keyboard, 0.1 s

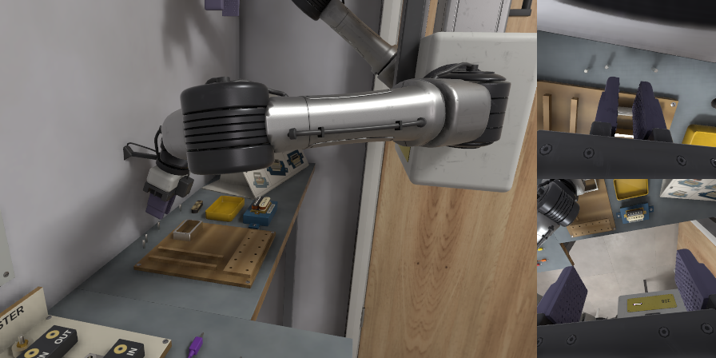R -101 -106 862, 0 100 0, 22 0 98, 94. L -228 309 726, -36 93 9, 22 0 97, 18. Base. Camera 381, 1 31 95, 100 -3 0

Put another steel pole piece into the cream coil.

L> a6 f9 s3
